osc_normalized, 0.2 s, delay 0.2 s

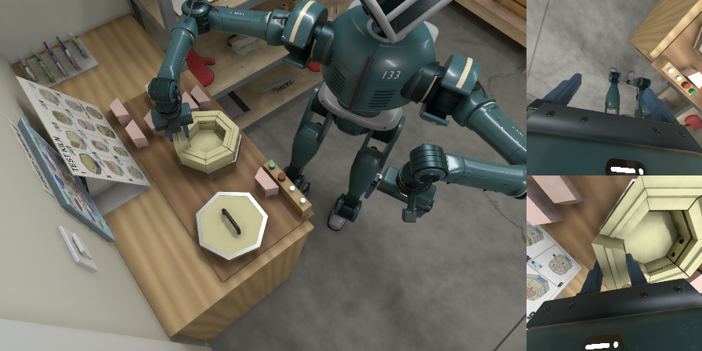R 413 -446 951, 0 0 -100, -72 70 0, 39. L 380 201 1075, 0 0 -100, 0 -100 0, 110. Base. Camera 831 69 1872, -41 -21 -89, -48 88 2

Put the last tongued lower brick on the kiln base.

[-0.012, 0.003, -0.071, 0.000, 0.000, 0.000, 0.46, 0.000, 0.000, 0.000, 0.000, 0.000, 0.000, -1.00, 0.000, 0.000, 0.000]
